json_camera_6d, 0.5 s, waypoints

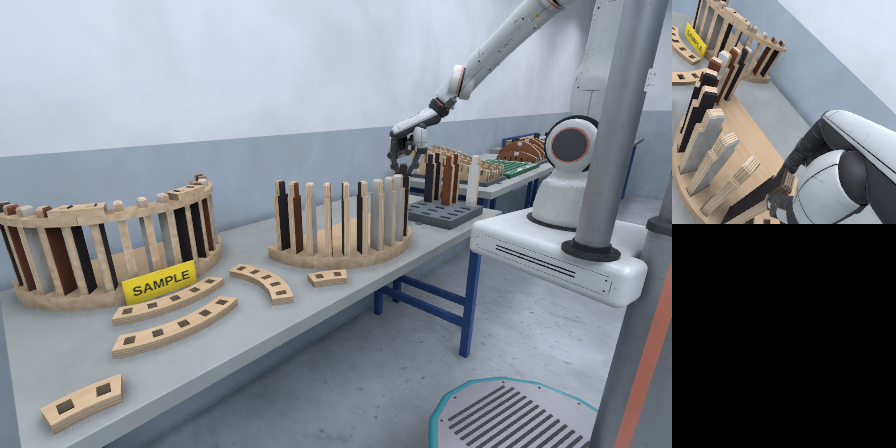R 215 -169 1091, -3 94 33, -93 -14 33, 6, tips 22 48 176, 22 87 178, 10 64 89, -14 61 79, -32 60 72. Base. Camera 402, -2 -95 -31
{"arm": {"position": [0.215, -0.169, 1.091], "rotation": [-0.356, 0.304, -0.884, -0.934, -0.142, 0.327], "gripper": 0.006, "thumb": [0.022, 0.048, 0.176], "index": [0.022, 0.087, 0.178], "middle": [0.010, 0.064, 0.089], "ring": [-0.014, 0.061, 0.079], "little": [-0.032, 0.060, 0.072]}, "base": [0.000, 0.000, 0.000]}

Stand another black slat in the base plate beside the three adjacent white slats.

{"arm": {"position": [0.215, -0.156, 1.096], "rotation": [-0.357, 0.304, -0.883, -0.934, -0.144, 0.328], "gripper": 0.000, "thumb": [0.024, 0.072, 0.168], "index": [0.026, 0.062, 0.169], "middle": [0.010, 0.064, 0.090], "ring": [-0.014, 0.062, 0.079], "little": [-0.031, 0.060, 0.072]}, "base": [0.000, 0.000, 0.000]}
